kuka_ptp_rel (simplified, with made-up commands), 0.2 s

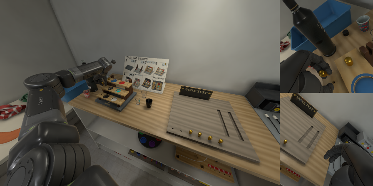R joints 124 82 -95 127 88 -72 32, 400 -300 234, 9 2 -100, 96 26 9, 72, tips 15 3 125, 24 90 126, 6 90 125, -10 40 66, -21 39 59. L joints 122 77 -122 75 58 -87 100, 424 693 122, 11 3 -99, 17 -99 -1, 16, tips 14 -33 123, 24 -65 125, 6 -63 124, -10 -42 58, -22 -40 53. Torso joints 286. Base. Head 37 34. Camera 84 55 512, 63 50 -59, 60 -80 -3

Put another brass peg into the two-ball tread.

L: GRIP(29.8)
L: SET_thumb({thumb_x 0.2, thumb_y 1.1, thumb_z -0.1})
L: SET_index({index_x 0.2, index_y -3.3, index_z 0.1})
L: SET_middle({middle_x 0.0, middle_y -5.3, middle_z 0.5})
L: SET_little({little_x 1.2, little_y 1.4, little_z 3.3})
